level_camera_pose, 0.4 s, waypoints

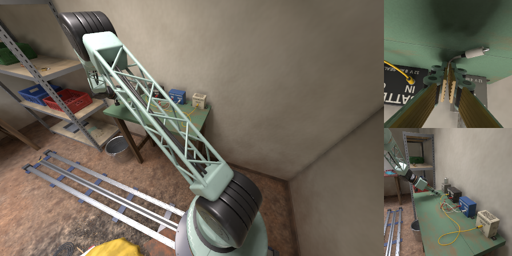R -487 598 983, 26 61 75, -94 0 33, 2. Base. Camera 628, 0 70 71, 100 0 0
R378649496526561575406500533002 B500500500

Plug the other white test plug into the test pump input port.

R378649496526561575406500533024
